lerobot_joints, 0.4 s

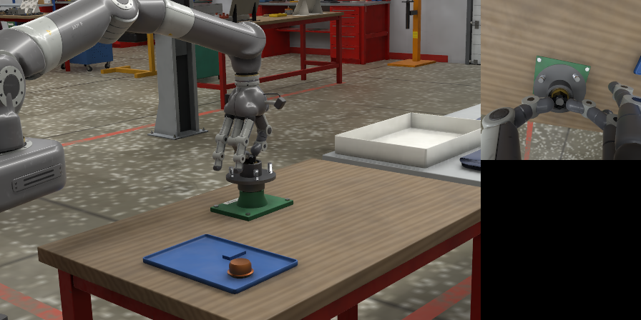R joints -8 71 -39 47 14 84 140, 801 -89 137, 0 -1 -100, -100 9 0, 20, tips 0 -24 159, 30 95 176, 0 19 160, -30 95 176. Torso joints 882. Base. Camera -849 -1024 599, 84 49 -24, 50 -87 -4
{"j1.pos": -7.9, "j2.pos": 71.4, "j3.pos": -38.9, "j4.pos": 47.2, "j5.pos": 14.3, "j6.pos": 84.2, "j7.pos": 139.9, "grip.pos": 13, "thumb_x.pos": 0.0, "thumb_y.pos": -24.0, "thumb_z.pos": 158.6, "index_x.pos": 30.3, "index_y.pos": 94.8, "index_z.pos": 175.9, "middle_x.pos": 0.0, "middle_y.pos": 18.9, "middle_z.pos": 160.3, "ring_x.pos": -30.3, "ring_y.pos": 94.8, "ring_z.pos": 176.0, "t1.pos": 882.1, "forward.pos": 0.0, "left.pos": 0.0, "turn_left.pos": 0.0}

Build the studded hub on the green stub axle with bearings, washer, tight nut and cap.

{"j1.pos": -5.2, "j2.pos": 69.5, "j3.pos": -30.9, "j4.pos": 47.4, "j5.pos": 7.3, "j6.pos": 81.9, "j7.pos": 104.1, "grip.pos": 19, "thumb_x.pos": 0.0, "thumb_y.pos": -28.1, "thumb_z.pos": 158.6, "index_x.pos": 30.3, "index_y.pos": 95.7, "index_z.pos": 175.9, "middle_x.pos": 0.0, "middle_y.pos": 23.5, "middle_z.pos": 160.4, "ring_x.pos": -30.3, "ring_y.pos": 95.8, "ring_z.pos": 176.1, "t1.pos": 882.0, "forward.pos": 0.0, "left.pos": 0.0, "turn_left.pos": 0.0}
